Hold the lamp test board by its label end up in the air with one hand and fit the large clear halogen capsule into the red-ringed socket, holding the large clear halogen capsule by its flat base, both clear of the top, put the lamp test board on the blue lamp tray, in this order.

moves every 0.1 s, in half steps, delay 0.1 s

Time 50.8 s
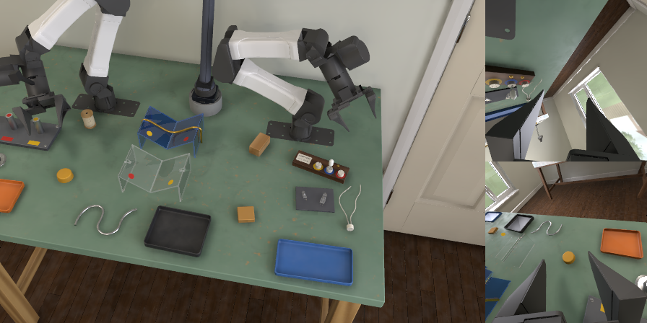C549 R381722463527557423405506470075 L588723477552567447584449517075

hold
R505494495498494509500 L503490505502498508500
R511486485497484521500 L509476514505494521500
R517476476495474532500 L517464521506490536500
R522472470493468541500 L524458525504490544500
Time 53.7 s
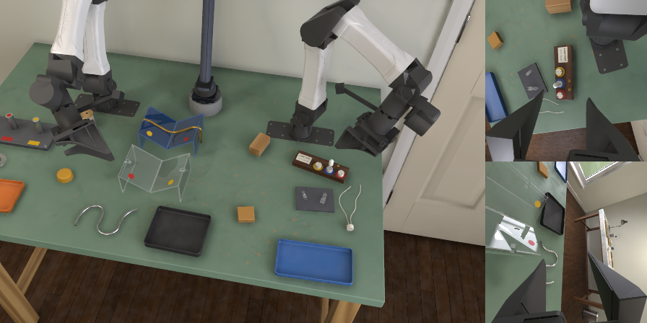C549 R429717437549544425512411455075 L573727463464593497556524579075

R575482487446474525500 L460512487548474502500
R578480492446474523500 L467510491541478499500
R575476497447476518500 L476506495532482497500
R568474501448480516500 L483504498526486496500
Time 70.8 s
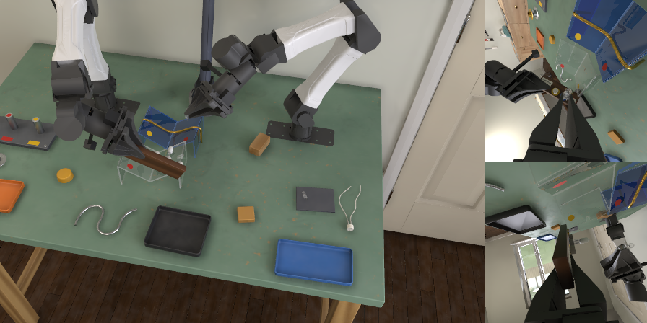C549 R449715441588546490515491598015 L470710469431556455560579505011

R498442562498480474500 L495492497
R502456545
R505466530498490484500
R504474520 L497494497501498504500
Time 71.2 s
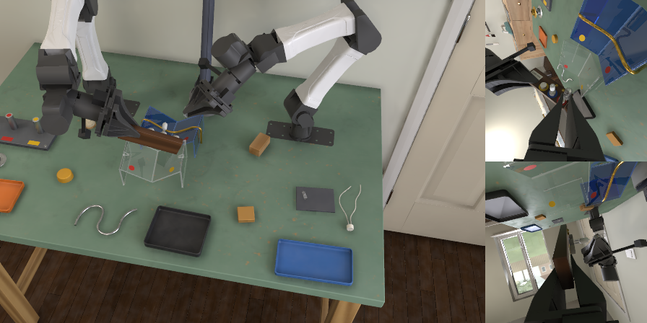C549 R446707450593537500504491600015 L470709470430555454558581507011

R505480511
hold
hold
hold
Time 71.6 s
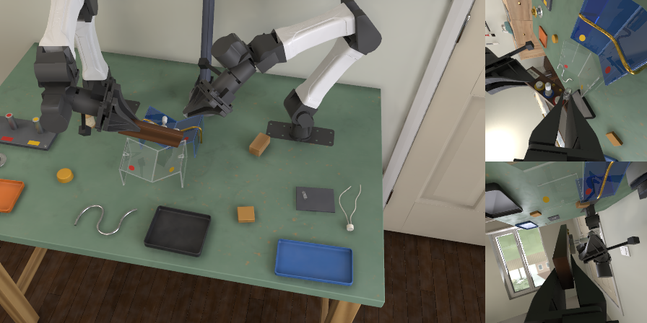C549 R446705452594535502501492600015 L470709470430555453558581508011

hold
hold
L483498487502498498500
L472502476503498495500
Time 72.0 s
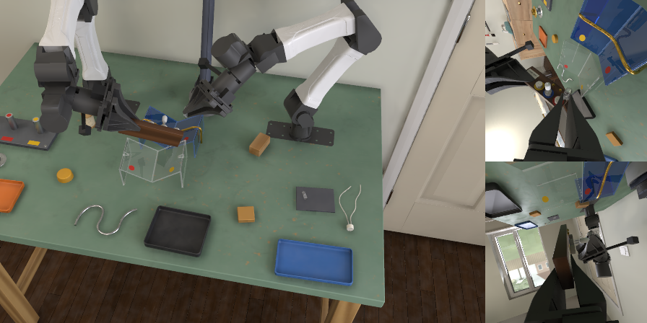C549 R446705452594535502501492600015 L470709470430555454558581508011

L466502467503498493500
L472500465
L479496472
L487494478
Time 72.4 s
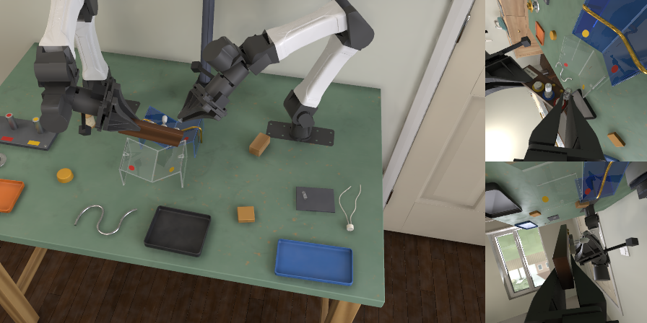C549 R446705452594535502501492600015 L466710465434558453561578511011

L491494486
L492494492
L493492495
hold
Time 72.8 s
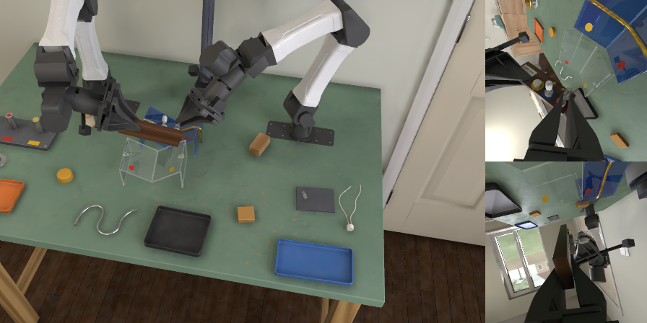C549 R446705452594535502501492600015 L465710462434559453562578511011

hold
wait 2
L495492497498500500500
R507490503 L496490493498498498500
R508490506503500493500 L497490486496496499500
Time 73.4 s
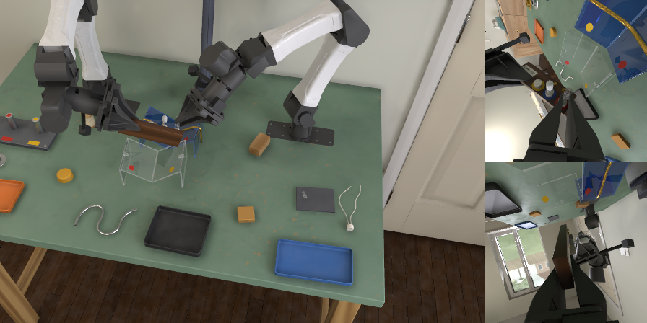C549 R446705452594535502501492600015 L465710462434558453562578510011

R509490510506500492500 L500492482496494499500
R508488517510500491500 L503498479494494499500
R508486519512500491500 L505498478494492499500
R509486521 L504498481
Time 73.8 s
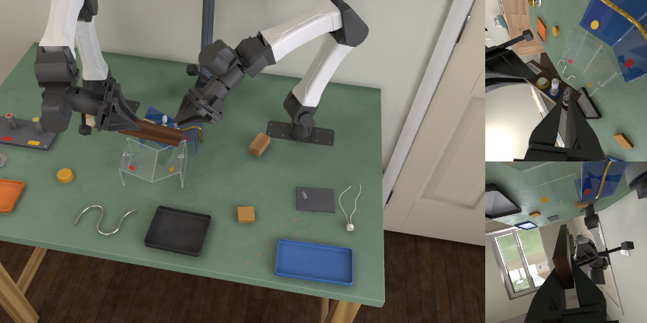C549 R446705453594535502501491600015 L465709460434557452561579510011

R508486519512500491500 L504498481
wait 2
L509508486495494495500
L512516489494494491500
R508484519 L514520489
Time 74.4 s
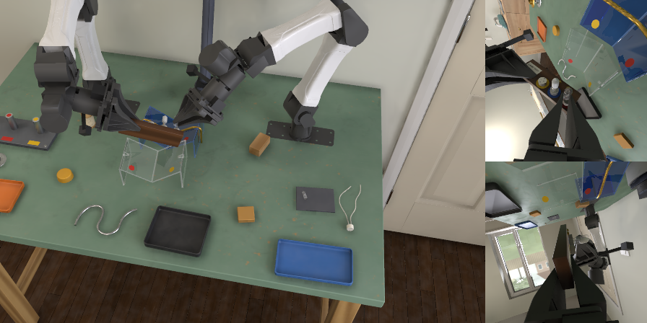C549 R446705453594535502501491600015 L465709460434557452561579511011

R508484519514500491500 L516520488495494489500
R509484523516500490500 L514514480494492491500
R511482528520500489500 L513506475490488494500
R512482536524500488500 L513502466488486494500
R512480542530500487500 L512498460487482497500
R512482542530500489500 L511494457485482497500
R510486543531500491500
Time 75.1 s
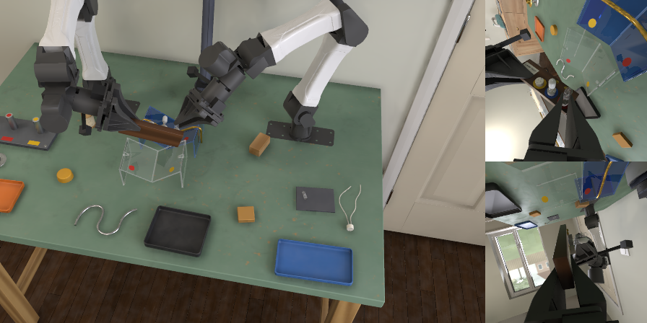C549 R446705453594534503501490600015 L465710459435558451562578511011

L509492459
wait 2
R505488523517500492500 L510498479493490497500
R504492509509500494500 L509504494497494497500
R504490509 L511508495499494494500
R505488513510500491500 L514510491496492493500
R508486519512500491500 L514510482494490493500
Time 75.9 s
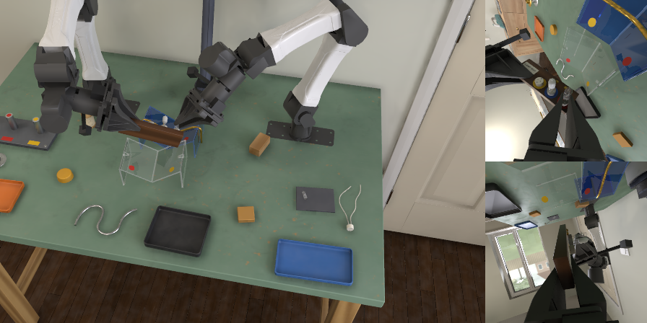C549 R446705453594535503501490599015 L465710460435558451562578510011

R511484528518500490500 L513506475492488494500
R514480542528500488500 L516500462488482494500
R514478552536500488500 L515494449485478497500
R512478555 L515490447483476498500
R512480555537500490500 L511488450484478500500
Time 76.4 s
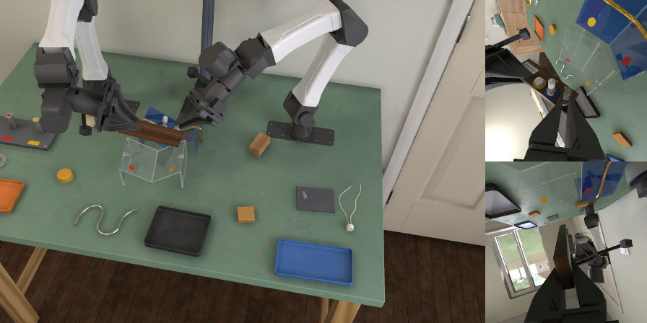C549 R446705453594534503500490599015 L465710459435558451562578511011

hold
L510488453
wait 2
R512480553539500489500 L509488451484482500500
R513476557541500489500 L512490446
R515472566548500487500 L516486435479478499500
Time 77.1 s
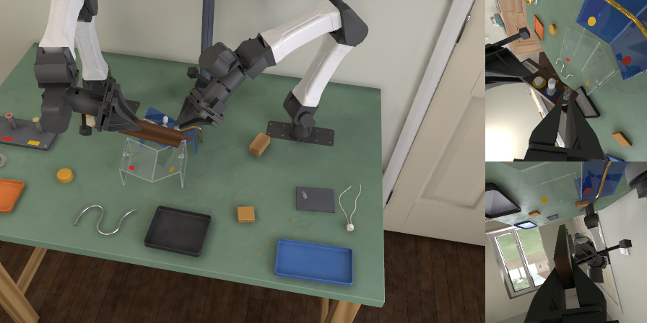C549 R447705454594534503500490599015 L466710459436559451562578511011

R516468578556500485500 L519482422473470498500
R518466588564500485500 L522480415471464498500
R517464595568500485500 L524480408469462497500
R517464595570502484500 L525478410469460499500
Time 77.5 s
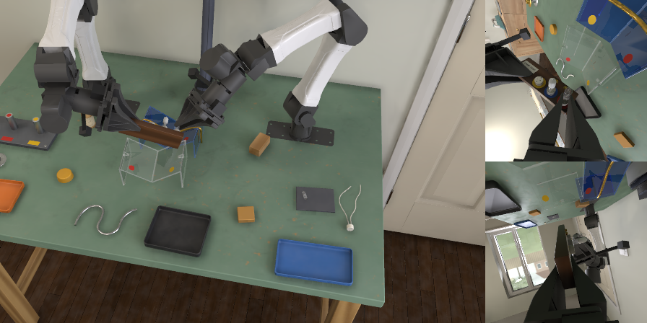C549 R447705453594534504499491600016 L466710457435558451562578510011

R516464591568502485500 L522480417471464498500
R512474573557502489500 L516486443479474499500
R507482550541502491500 L508492472487488499500
R503490524523504495500 L501498496496498499500
R500494502508504498500 L497502515502508500500
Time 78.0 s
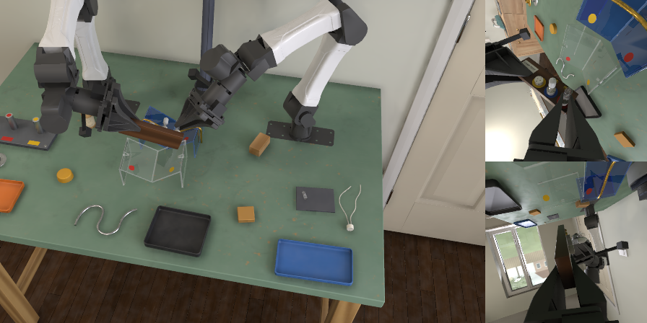C549 R447705453594534504499492600016 L466710457435558451562578510011

R499498486496504499500 L497504523506510499500
R499498476488504501500 L498506525506512501500
R499498476485502499500
R500498482490502500500 L501504512
